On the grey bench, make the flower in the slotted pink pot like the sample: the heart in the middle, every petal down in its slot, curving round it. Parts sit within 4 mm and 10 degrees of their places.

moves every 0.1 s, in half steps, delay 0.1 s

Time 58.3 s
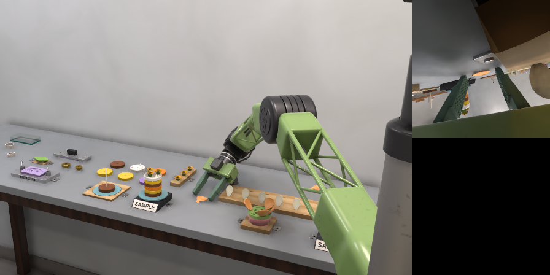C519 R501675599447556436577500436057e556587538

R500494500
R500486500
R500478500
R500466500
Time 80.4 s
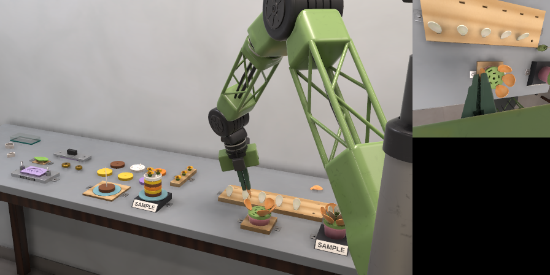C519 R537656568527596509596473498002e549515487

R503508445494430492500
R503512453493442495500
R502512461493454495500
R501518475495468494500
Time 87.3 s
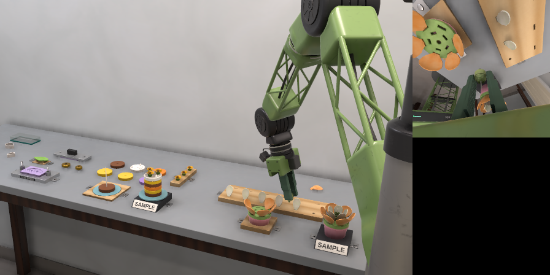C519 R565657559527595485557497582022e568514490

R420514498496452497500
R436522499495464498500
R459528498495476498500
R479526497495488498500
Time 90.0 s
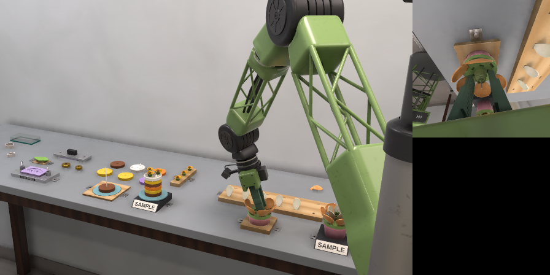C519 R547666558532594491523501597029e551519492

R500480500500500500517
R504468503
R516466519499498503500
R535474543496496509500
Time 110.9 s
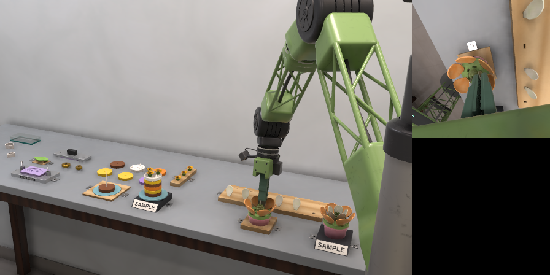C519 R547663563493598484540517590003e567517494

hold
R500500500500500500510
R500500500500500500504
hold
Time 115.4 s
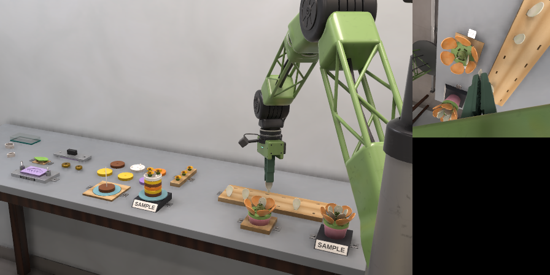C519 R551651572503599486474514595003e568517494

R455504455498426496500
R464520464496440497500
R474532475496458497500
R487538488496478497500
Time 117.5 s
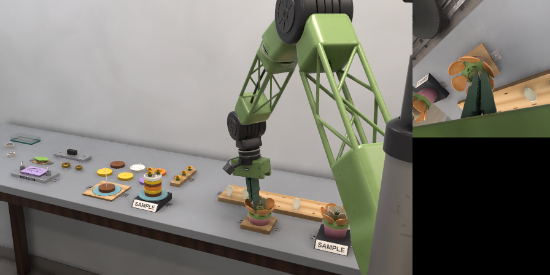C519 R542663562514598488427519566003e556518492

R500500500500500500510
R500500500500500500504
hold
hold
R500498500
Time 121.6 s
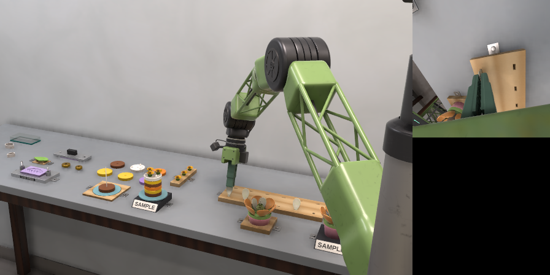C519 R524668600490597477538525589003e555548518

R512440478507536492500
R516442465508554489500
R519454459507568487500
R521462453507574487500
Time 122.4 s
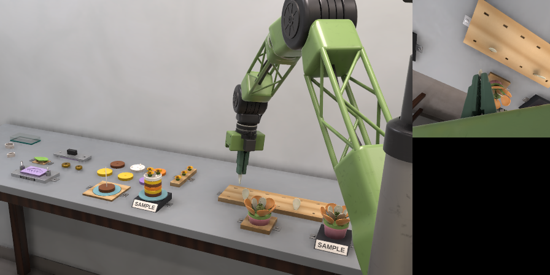C519 R532650584492600496596508525003e560521496

R522488455507576496500
R522492455506574499500
R521494453507574501500
R521496453506574504500
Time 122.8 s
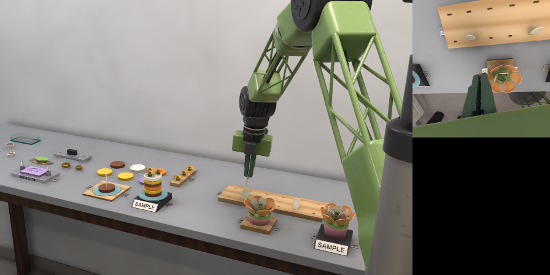C519 R537648574494600506595507469003e562511486

R521498453505572506500
R522502455505572506500
R522508455505572506500
R521514453505572509500
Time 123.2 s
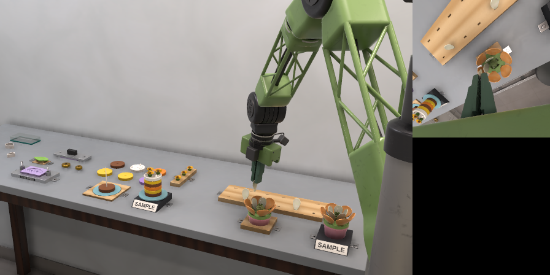C519 R542648564495599514564513424003e565504477

R520520456503566510500
R515534468501550506500
R510544479498534505500
R504542491499518503500
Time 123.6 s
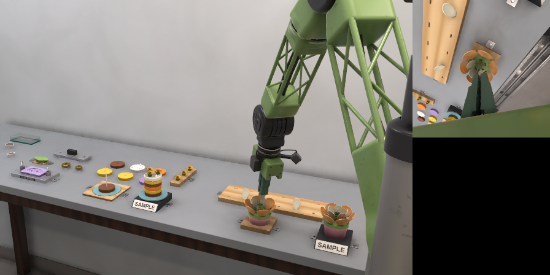C519 R545654555496598517525518405003e566501473

R503532496
R500518500
hold
hold
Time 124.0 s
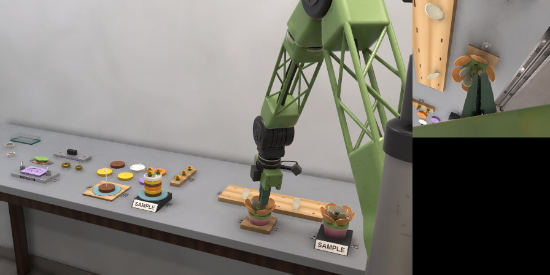C519 R546659555496598517520518404003e565504477

hold
hold
R500504500
R498508501
R498510501
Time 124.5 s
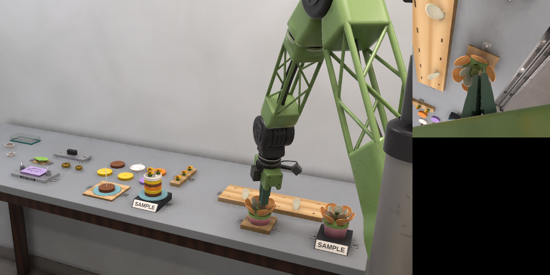C519 R546660555496598517520518404003e565504477

R500508500
R500510500
R500510500
R500508500
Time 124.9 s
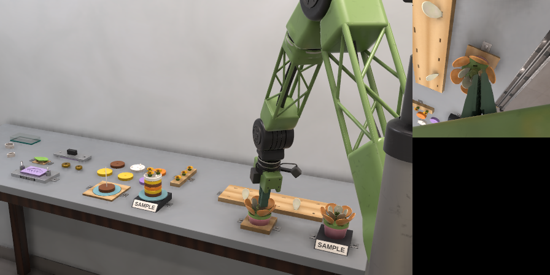C519 R546662555496598517520518404003e564505479

R502504499
R500502500
hold
hold
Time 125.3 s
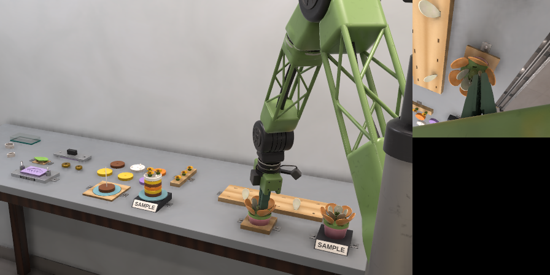C519 R546663555496598517520518404003e564506479

R500500500500500500510
R500500500500500500504
hold
hold
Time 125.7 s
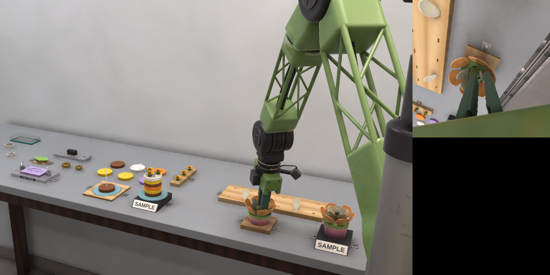C519 R546663555496598517520518404010e564506479

hold
R501496497
R501490497500500500504
R501478497
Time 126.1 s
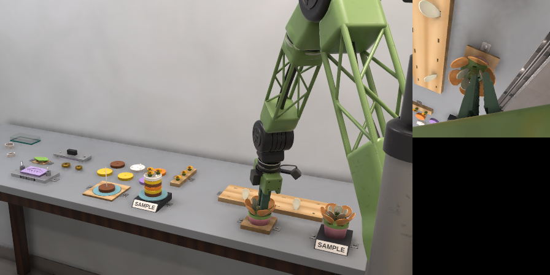C519 R546662554496598517520518404010e564505479

R504468498
R522468512495510503500
R544478534486526503500
R564496555479538502500
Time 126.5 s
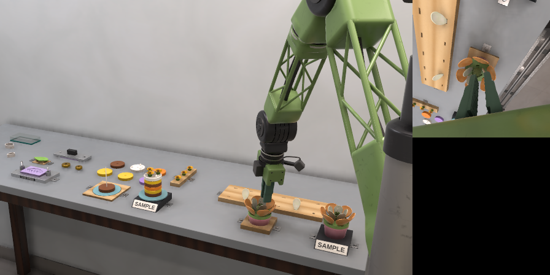C519 R549656556496599515515515402014e566503476

R576504567472544503500
R581514571469546505500
R577522569469544505500
R564526555472538503500
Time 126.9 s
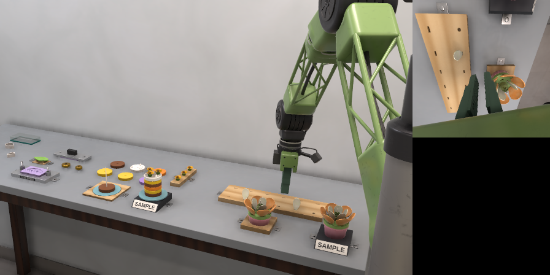C519 R566658570495600494481493402014e576512489

R551528544477530503500
R535530529483520502500
R521532514489510501500
R509522504493504499500
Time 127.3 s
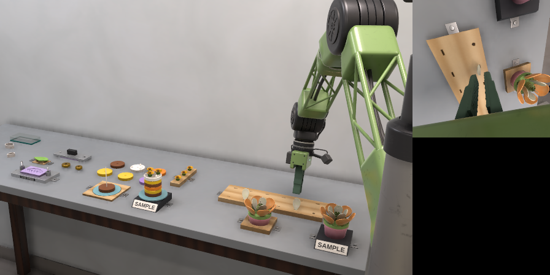C519 R576664579491597479463477410014e584525504

hold
R498502501500500500500
hold
hold
R499504498
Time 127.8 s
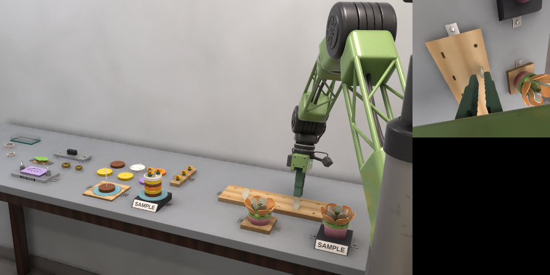C519 R576666579490597478462476411014e585528507

R498512496
R498518496
R498518496
R498514496
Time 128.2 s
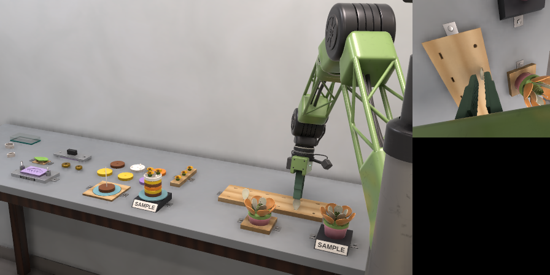C519 R576668578490597478462476411014e585529507

R499510498500498500486
hold
hold
hold
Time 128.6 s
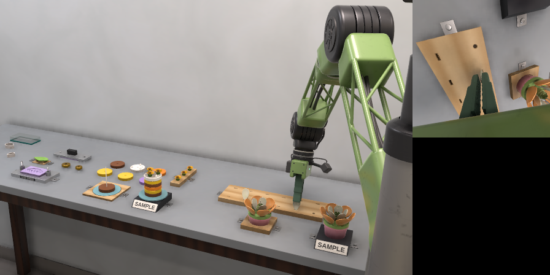C519 R576670578491597477463475411004e585530508

hold
R500488500
R500468500502498499500
R494448496506486499500
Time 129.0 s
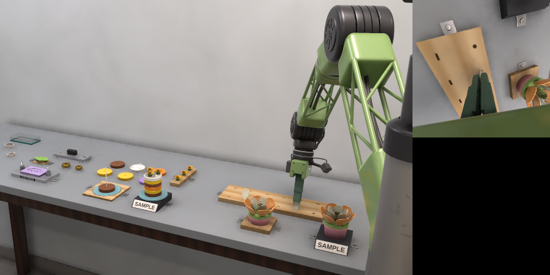C519 R576670578491597477463475411003e585529508

R484438490512466501500
R471440483516444501500
R463446476516424501500
R455458473515412499500
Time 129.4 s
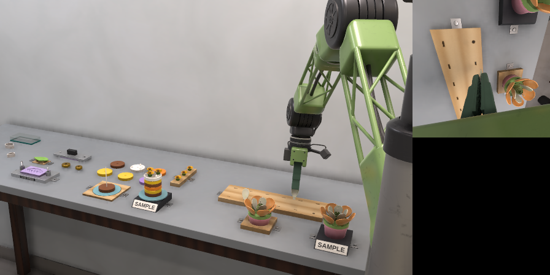C519 R572657576495599484486483402003e581520499

R454466472513408498500
R453474470510406497500
R454482472507404496500
R454488472506404495500
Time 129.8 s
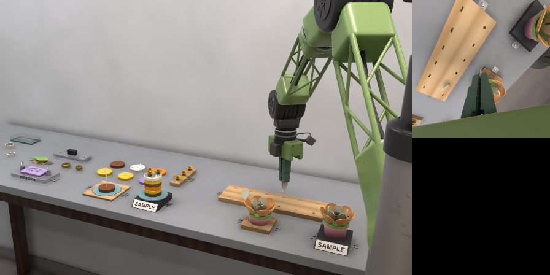C519 R562650570504600494552492415003e573511487

R454492472505404493500
R452498473503404492500
R452502472500404491500
R455510473497408490500
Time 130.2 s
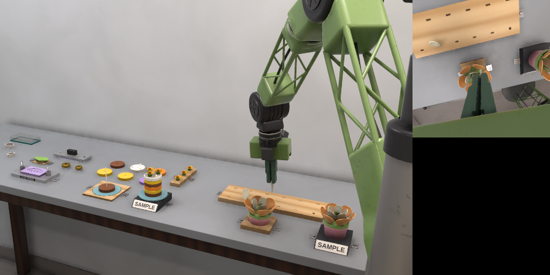C519 R552648564511599503596491472003e565506480

R460516473497414490500
R467526479495428491500
R473534482494446492500
R482542491496466496500
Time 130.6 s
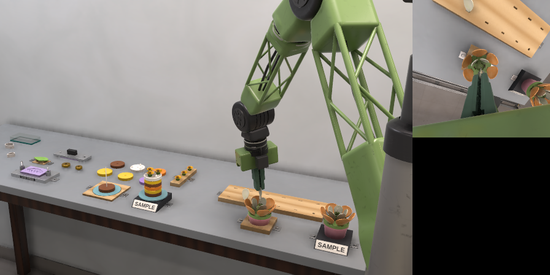C519 R543651558514599509592484535003e558505476

R493540495496486497500
R499526498
R500512500500500500500
hold
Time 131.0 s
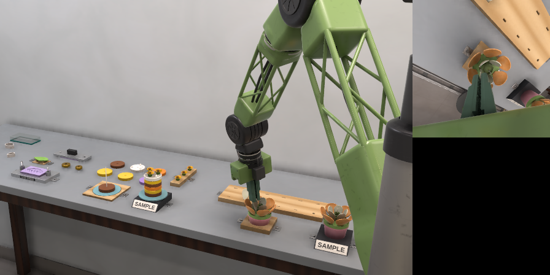C519 R541659557515598509585482549003e555508480

hold
hold
R500502500
R500506500
R500508500499500498500
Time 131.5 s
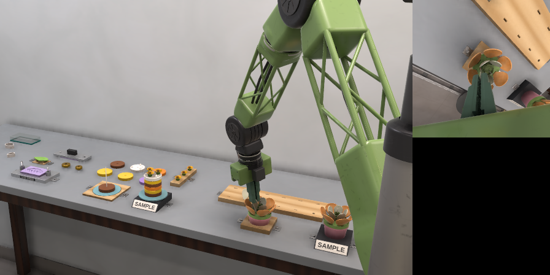C519 R541660557515598509585482549003e555509481

R500508500
R500508500
R502508499
R500508500
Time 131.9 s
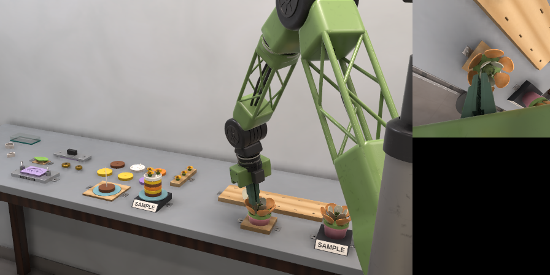C519 R541661557516598508585482550003e554510482

R501506502
R501504502
R500502500
hold
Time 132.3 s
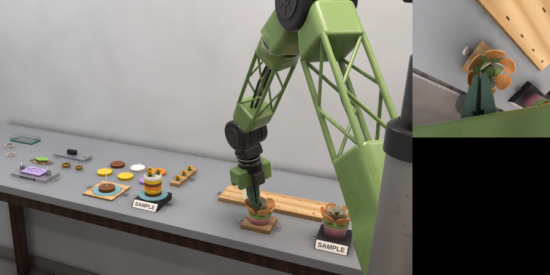C519 R541663557516598508585482550003e554510483

hold
R500500500500500500510
R500500500500500500504
hold
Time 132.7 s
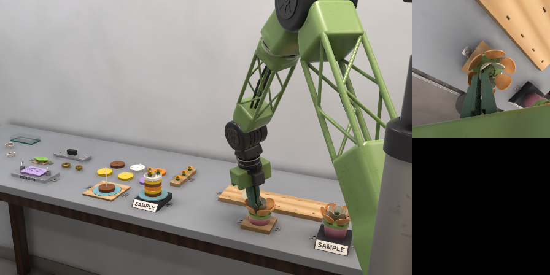C519 R541663557516598508585482550010e554510483

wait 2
R500498500
hold
R500494500
R497490499500500500504
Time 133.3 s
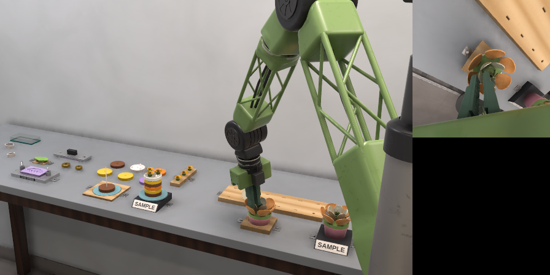C519 R541663557516598508585482550010e554510482

R497478499
R496466500500498500500
R495468521496490502500
R493478553487480502500
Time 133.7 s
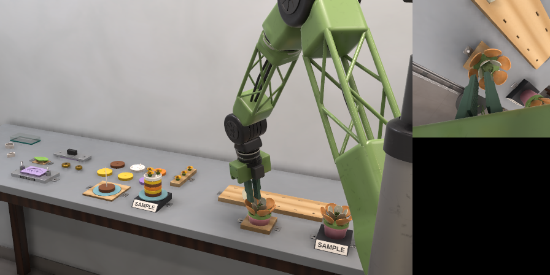C519 R540657557516598509584482551014e555508480

R496494581480470505500
R496504589477464512500
R498512593476462514500
R495520592477460521500
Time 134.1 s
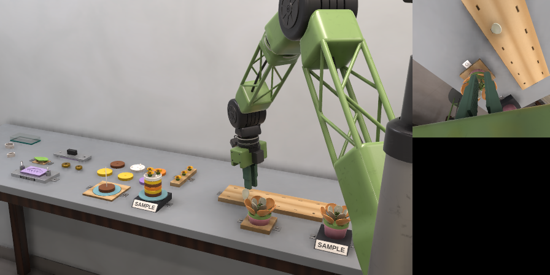C519 R539655574509600496571496571014e557516490

R495524588479460524500
R498528575483464524500
R496532558487470522500
R495532534493480517500
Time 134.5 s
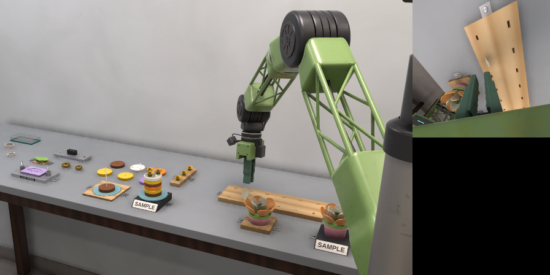C519 R538661592495598482547518587014e561533508

R497530517496488509500
R498514505497494504500
hold
hold
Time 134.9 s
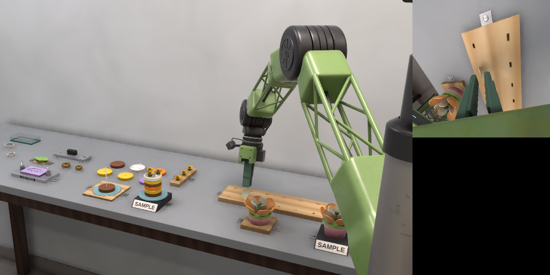C519 R538666596491597477538524589014e562541515

hold
R499510498
R498516496498500501500
R498520496
